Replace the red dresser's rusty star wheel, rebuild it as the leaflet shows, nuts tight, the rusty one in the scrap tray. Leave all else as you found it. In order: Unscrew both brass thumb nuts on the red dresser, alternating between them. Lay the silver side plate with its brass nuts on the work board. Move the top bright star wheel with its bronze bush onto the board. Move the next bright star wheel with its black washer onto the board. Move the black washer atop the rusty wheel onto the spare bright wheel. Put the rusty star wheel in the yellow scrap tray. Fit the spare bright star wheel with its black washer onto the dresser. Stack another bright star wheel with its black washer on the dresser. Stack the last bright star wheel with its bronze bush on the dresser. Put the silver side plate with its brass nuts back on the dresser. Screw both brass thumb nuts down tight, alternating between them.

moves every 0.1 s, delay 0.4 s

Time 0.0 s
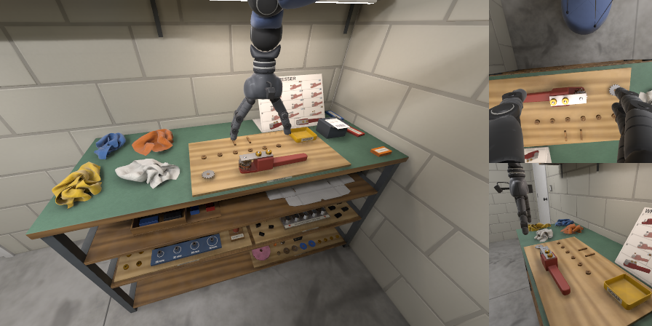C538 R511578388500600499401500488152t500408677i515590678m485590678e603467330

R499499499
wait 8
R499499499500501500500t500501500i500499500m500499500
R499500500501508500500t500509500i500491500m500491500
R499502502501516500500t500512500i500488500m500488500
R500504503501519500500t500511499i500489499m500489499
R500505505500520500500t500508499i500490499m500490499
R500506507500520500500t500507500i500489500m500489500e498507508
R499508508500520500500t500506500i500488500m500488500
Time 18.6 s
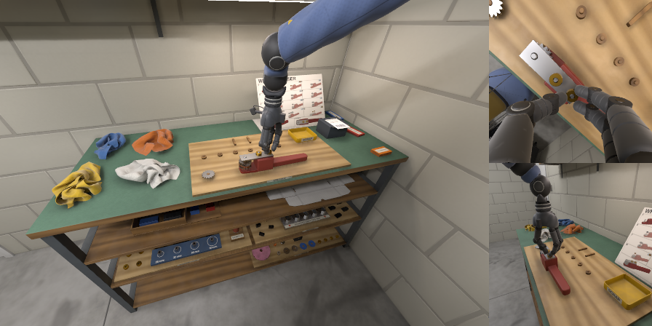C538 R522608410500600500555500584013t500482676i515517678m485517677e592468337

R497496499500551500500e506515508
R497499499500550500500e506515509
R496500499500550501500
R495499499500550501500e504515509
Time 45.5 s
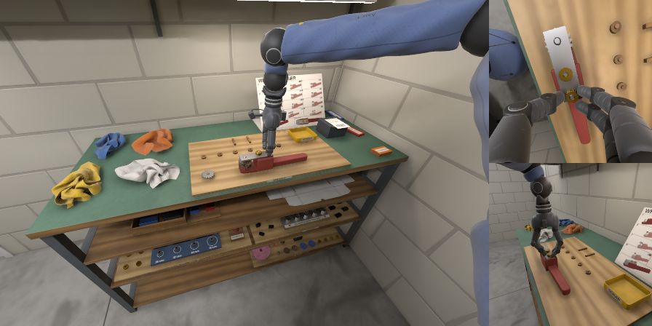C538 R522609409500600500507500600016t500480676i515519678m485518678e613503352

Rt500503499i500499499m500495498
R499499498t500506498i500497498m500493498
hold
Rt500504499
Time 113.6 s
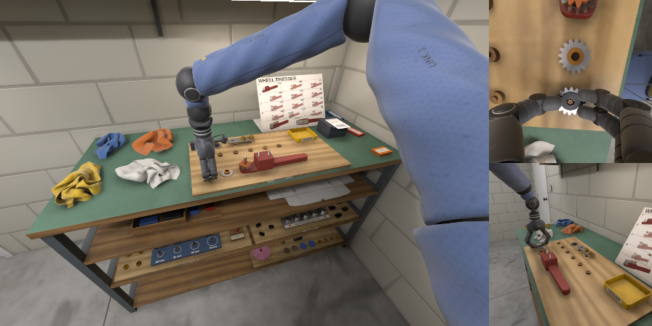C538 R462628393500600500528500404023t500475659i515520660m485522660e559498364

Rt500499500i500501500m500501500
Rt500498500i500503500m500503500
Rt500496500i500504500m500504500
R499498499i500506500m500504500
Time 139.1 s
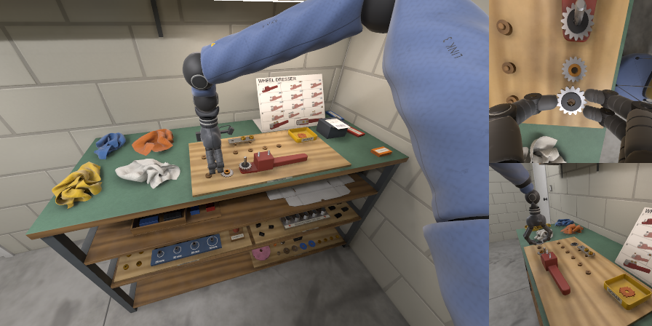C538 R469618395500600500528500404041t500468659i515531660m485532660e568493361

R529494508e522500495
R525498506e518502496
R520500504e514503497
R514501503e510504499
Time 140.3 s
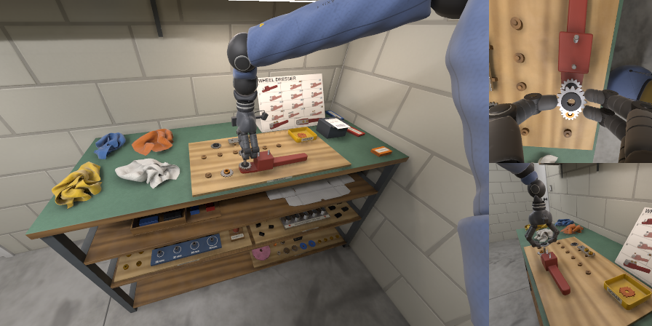C538 R498610404500600500528500404041t500468659i515531660m485532660e591489354

R499499499
hold
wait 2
R499499498
R500502498
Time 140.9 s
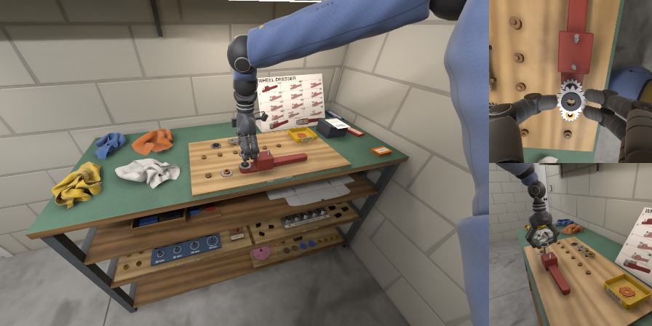C538 R498611404500600500528500404041t500468659i515531660m485532660e591489354

R500504498
R500504499
R499502499
R499501499
R499500499
R499500499
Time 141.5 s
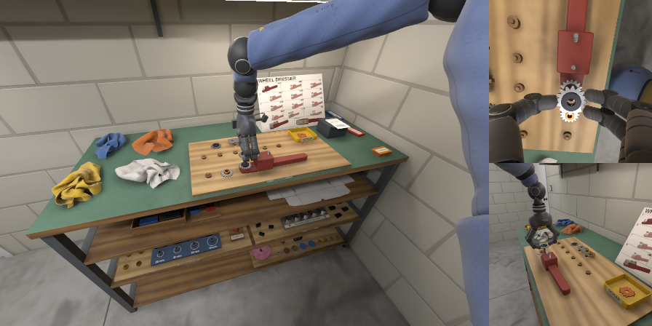C538 R498613403500600500528500404041t500468659i515531660m485532660e591490354

R499501499
R499501499
R499501499
R499502499
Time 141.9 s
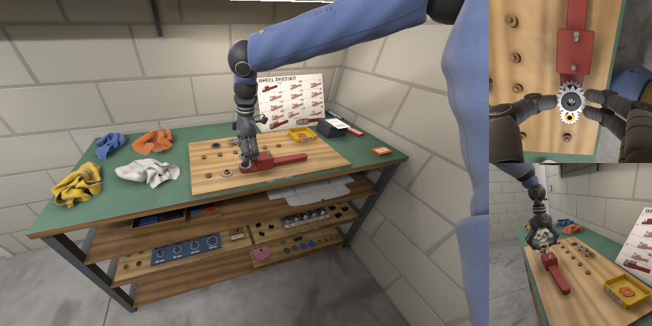C538 R498614403500600500528500404041t500468659i515531660m485532660e591491355

R499503499
R499503499
R500503499
R500504499t500508496m500495499
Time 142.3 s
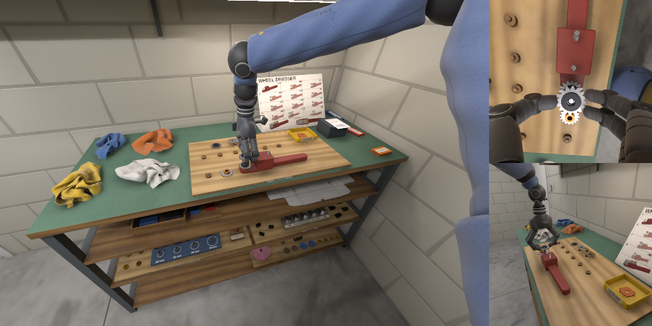C538 R498615403500600500528500404041t500468659i515531660m485532660e591491355

R499504499
R499504499
R499504499
R500504499
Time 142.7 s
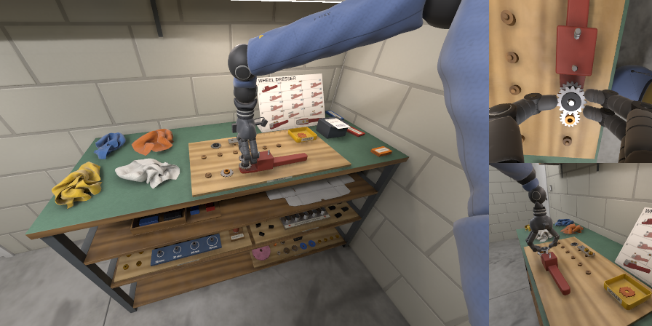C538 R498617404500600500528500404041t500468659i515531660m485532660e591493356

R500504499
R500504499
R499504499
R499504499
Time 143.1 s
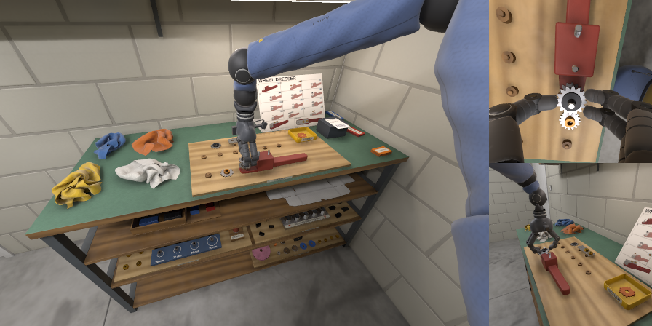C538 R498619403500600500528500404041t500468659i515531661m485532661e591494357

R499504498
R499503498e500501501
R499502499
hold
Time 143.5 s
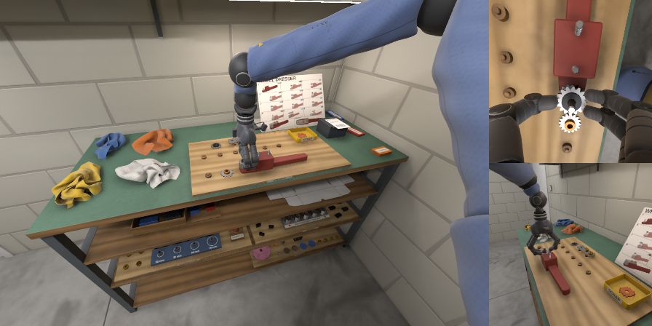C538 R498622404500600500528500404041t500468659i515531661m485532661e591496358

R500500499
hold
hold
Rt500505498i500495498m500495499
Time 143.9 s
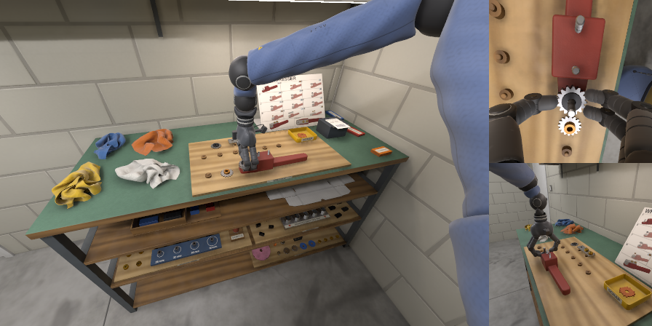C538 R498623403500600500528500404041t500468659i515531661m485532661e590496358

Rt500502499i500498499m500498499
Rt500499500i500501500m500501500
R499498499t500498500i500503500m500503500
Rt500496500i500504500m500504502
Rt500496501i500504501m500503501
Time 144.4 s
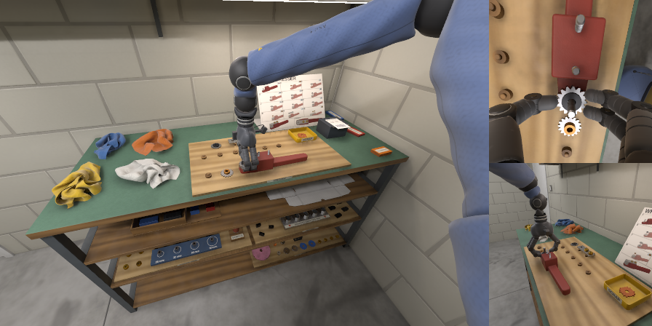C538 R498624403500600500528500404041t500468659i515531661m485532661e590496358

Rt500497501
hold
Rm500500499
Rm500499499
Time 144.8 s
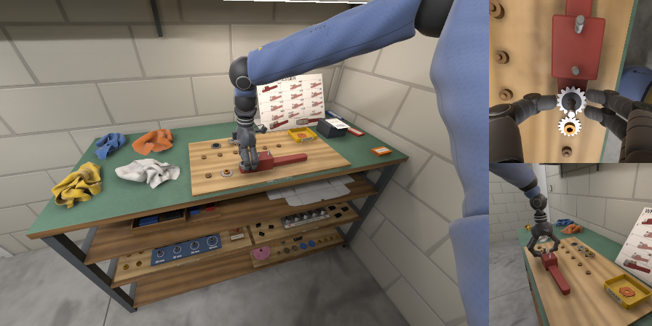C538 R498623403500600500528500404045t500466659i515534661m485535661e590496358

R499497499
R499492499i500499500
R499485499
R500478498
R499474499
R498476501
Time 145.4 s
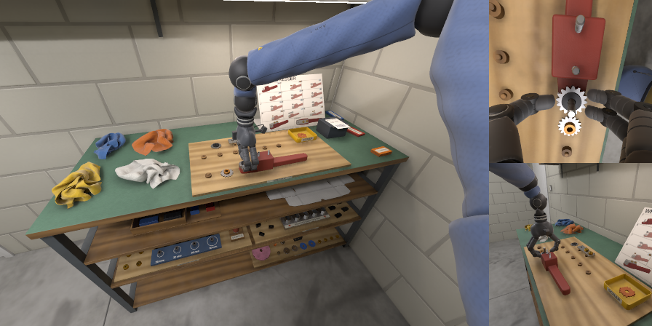C538 R498623403500600500528500404050t500464660i515536662m485535661e590495357

R495482503
R490487510
R485492517e480498505
R479497524e471502509
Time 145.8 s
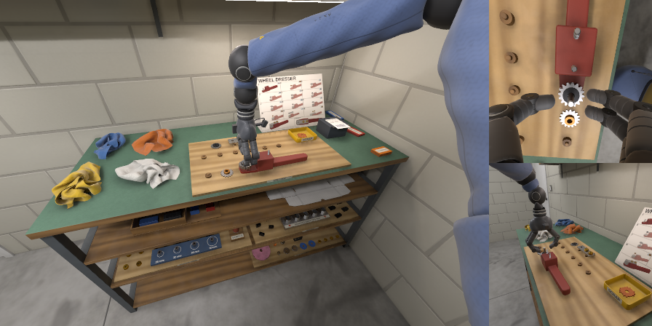C538 R498615403500600500528500404049t500464660i515535662m485535661e591492355

R474501531e465507512
R470505536e459512515
R468507538e457515515
R467508539e454517515
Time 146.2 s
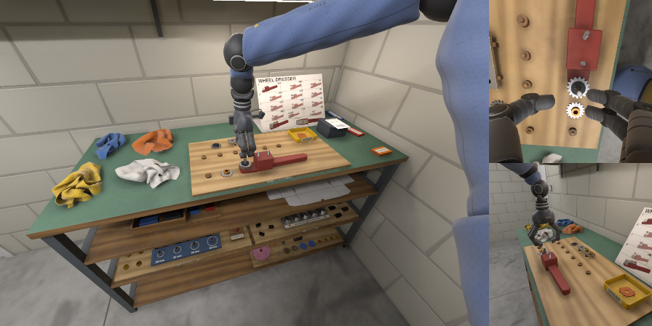C538 R495610408500600500528500404049t500464660i515535662m485535661e586490355

R468509538e453518513
R469508537
R470508536
R473507532
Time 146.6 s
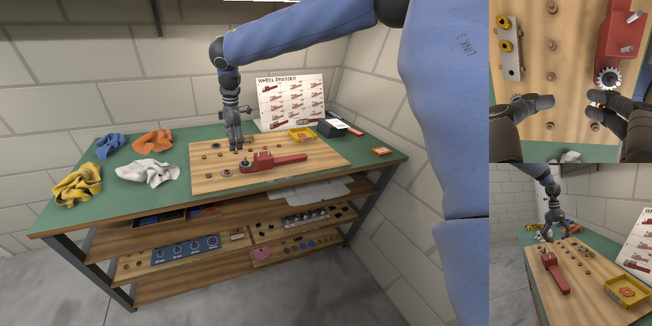C538 R483612423500600499528499404049t500464660i515535662m485535661e569493361

R477507527
R482508522
R487510515
R493511508
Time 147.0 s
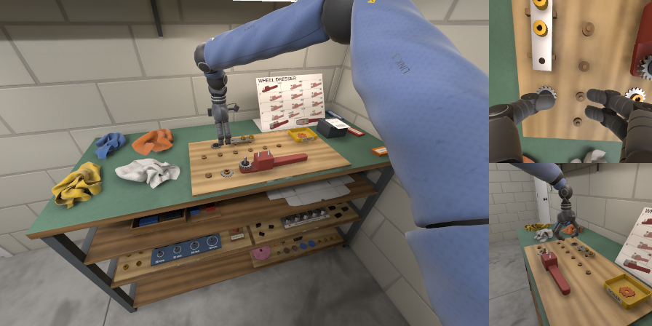C538 R468617441500600499528499404049t500464660i515535662m485535661e544502366

R496511503
R499507500
R499504499
R499502499
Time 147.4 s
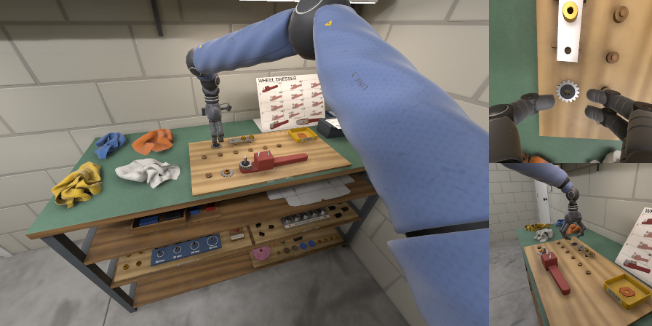C538 R462620449500600499528499404049t500464660i515535662m485535661e535508367

R499501499
hold
R500500499
hold
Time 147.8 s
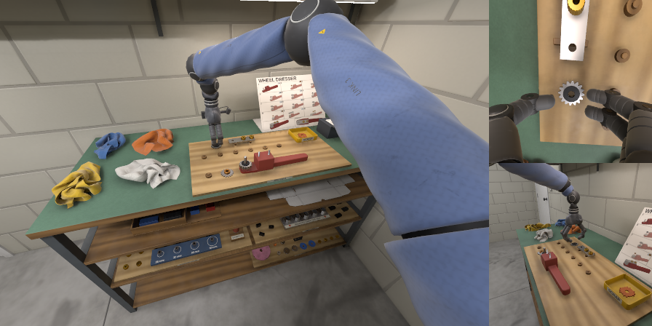C538 R461624450500600500528500404049t500464660i515535662m485535661e534510368

hold
hold
R501505499
R502512500
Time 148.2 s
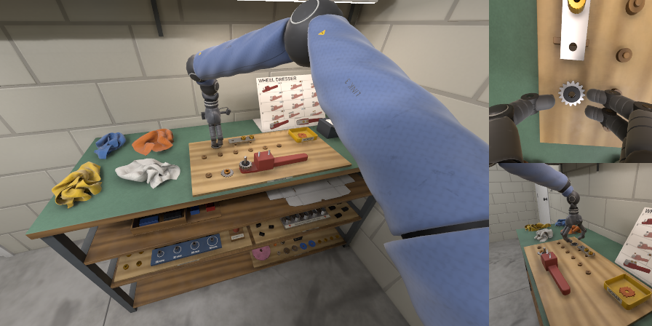C538 R461625450500600500528500404049t500464660i515535662m485535661e534511368

R501514500
R500510499
R500504499
hold
